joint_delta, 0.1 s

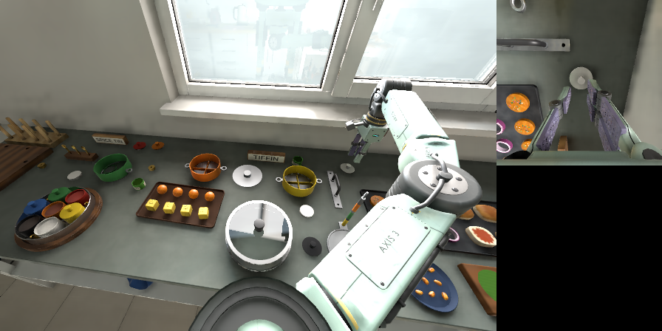R joints 53 99 -92 49 -82 94 -95, 824 -324 84, 0 0 -100, 100 1 0, 28. Torso joints 620. Base. Camera 237 11 553, 70 10 -70, 14 -99 0

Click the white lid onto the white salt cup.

R500500500502500500501500 B500496500
